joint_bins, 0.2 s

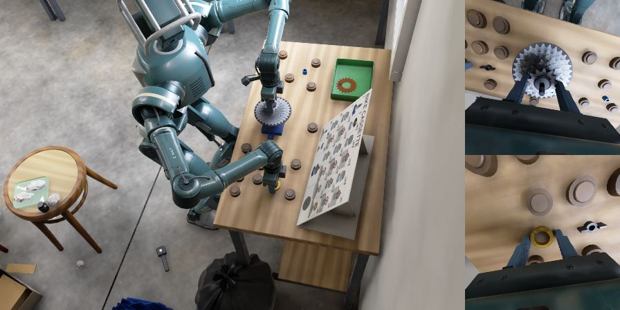R joints 91 56 -102 107 -93 79 -131, 438 -261 16, -1 0 -100, -3 100 0, 51. L joints 106 17 -97 106 -76 83 -91, 377 2 130, 0 -1 -100, -3 100 -1, 55. Torso joints 330. Base. Camera 691 -1012 1462, -25 48 -84, 95 27 -13

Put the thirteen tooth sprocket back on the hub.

128 128 127 128 128 127 128 119 128 128 127 128 128 127 128 104 128 128 128 128
